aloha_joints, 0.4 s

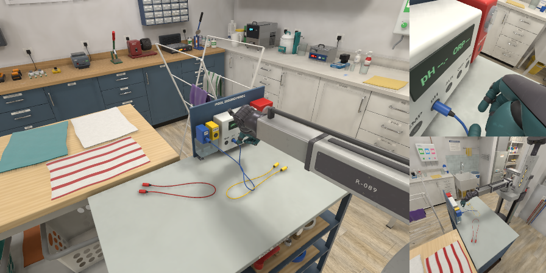R joints -2 87 186 -29 -71 103, 801 -45 93, 33 18 -93, 6 -98 -17, 7, tips 17 29 104, 18 66 105, 6 36 87, -8 31 78, -18 32 70. Torso joints 710. Base. Camera 87 557 708, 74 -41 -53, -51 -86 -4
[-0.041, 1.514, 0.186, -0.507, -1.237, 1.795, 0.07, 0.017, 0.029, 0.104, 0.018, 0.066, 0.105, 0.006, 0.036, 0.087, -0.008, 0.031, 0.078, -0.018, 0.032, 0.070, 0.710, 0.000, 0.000, 0.000]

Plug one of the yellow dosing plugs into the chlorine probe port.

[-0.077, 1.530, 0.178, -0.610, -1.536, 2.192, 0.08, 0.018, 0.029, 0.104, 0.018, 0.066, 0.105, 0.006, 0.037, 0.087, -0.008, 0.031, 0.077, -0.018, 0.032, 0.070, 0.710, 0.000, 0.000, 0.000]
